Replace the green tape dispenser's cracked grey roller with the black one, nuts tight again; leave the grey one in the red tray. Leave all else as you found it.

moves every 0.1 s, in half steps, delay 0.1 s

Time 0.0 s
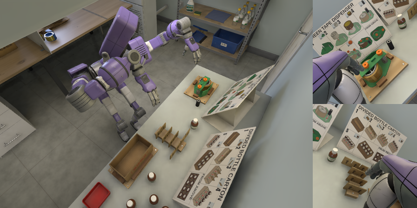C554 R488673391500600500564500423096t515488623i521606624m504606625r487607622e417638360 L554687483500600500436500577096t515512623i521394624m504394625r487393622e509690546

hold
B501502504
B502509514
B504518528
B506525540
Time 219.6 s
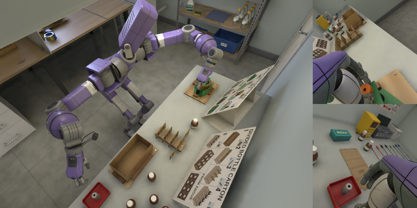C554 R419688296500600500496500400040t515520625i523574625m506574625r490540566e371673367 L568710439501600500576499565018t516469623i523437624m506435625r490457556e554667517

L500500498502620502500
L500500498502618500500e492492380
L498500498502592500500
L498498498504542501500
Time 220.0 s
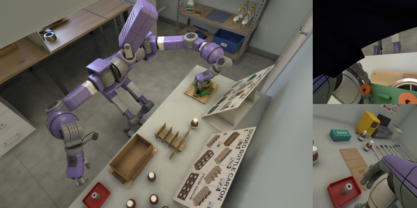C554 R419688295500600500496500400040t515520625i523574625m506574625r490540566e371673367 L568710439501600499600499492018t515469624i523437624m506435625r490457556e554666495

Lt500476491i499510497
L500500502502502500500t499480493i499507498m500512495
Lt499484495i500505499m500510496
hold
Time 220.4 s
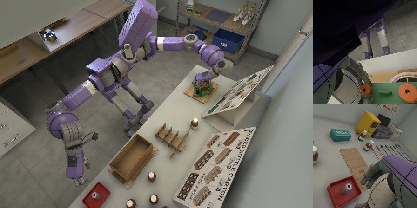C554 R419688296500600500496500400040t515520625i523574625m506574625r490540566e371673367 L568710439500600500599500486018t514470624i524437624m506435625r490457556e554666493

hold
L500500500500494500500t499485496
L500498500500488500500t500493498i499502499m500504498
L500488500500478500500t501500500i500499500m500499500
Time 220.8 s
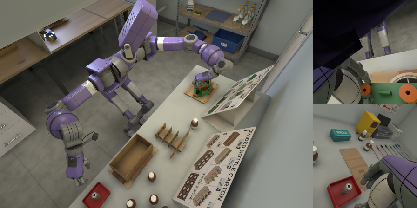C554 R419688296500600500496500400040t515520625i523574625m506574625r490540566e371673367 L568710439500600500600500491019t514470624i524437625m506434625r490457556e554666493

L500480500500462500500t501501500
L500482500500432500500t500501500i500498500m500499500
L500490502500402500500t500502500i500498500m500498500e503492600
L500496502498386500500t500506500i500495500m500496500r500502504
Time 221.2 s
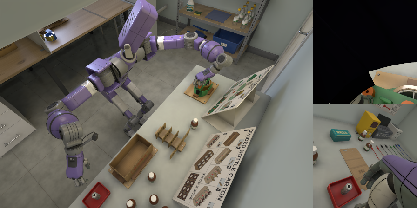C554 R419688295500600500496500400040t515520625i523574625m506574625r490540566e371673367 L568707439501600501593499536023t514472624i524435625m506433625r490457556e555665506

L498498502498384500500i500495500r500501505
Re500502500 L498502500498382502500r500500506e483496613
L500500500498384502500r500501506
L500498500498392500500
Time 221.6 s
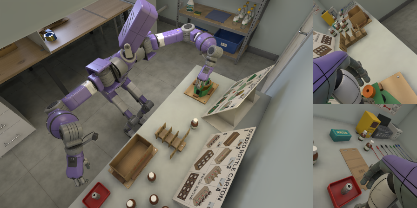C554 R419688296500600500496500400040t515520625i523574625m506574625r490540566e371673367 L568707439500600502535499594032t514477624i524430625m506429625r490459563e552663528

L498498500498398500500i500499501r500501503e477480557
L498500498498402500500
L498500500498406500500r500500501e493496517
L498500500498406500500e505516495
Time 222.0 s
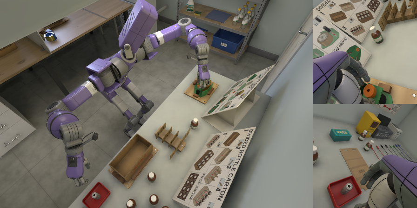C554 R419688296500600500496500400040t515520625i523574625m506574625r490540566e372674367 L567706439500600501466499594032t514477624i524429626m506429625r490460566e548660536

L500502498500398500500
L501500496500392500500
L500498498500388498500
L500500498500384498500
